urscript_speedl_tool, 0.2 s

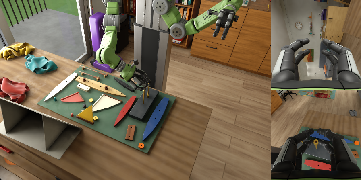R 62 754 833, 79 59 -17, -20 -1 -98, 8, tips 18 -12 146, 18 12 147, -18 13 147, -18 -13 147. L 361 440 831, -45 8 -89, 4 100 8, 35, tips 18 26 147, 18 -25 146, -18 -25 146, -18 25 146. Base. Camera 935, 1 69 72, 100 -1 0

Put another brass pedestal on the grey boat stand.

speedl(in_tool([-0.017, 0.001, 0.011, 0.00, 0.00, 0.00]), a=5) # right
rq_move(239) # right
set_thumb([0.000, 0.000, 0.000]) # right
set_index([0.000, 0.000, 0.000]) # right
set_middle([0.000, -0.005, -0.001]) # right
set_ring([0.000, 0.005, -0.005]) # right
speedl(in_tool([0.000, 0.000, 0.000, 0.00, 0.00, 0.00]), a=5) # left
rq_move(185) # left
set_thumb([0.000, 0.000, 0.000]) # left
set_index([0.000, 0.000, 0.000]) # left
set_middle([0.000, 0.000, 0.000]) # left
set_ring([0.000, 0.000, 0.000]) # left
set_base([0.000, 0.000, 0.00])
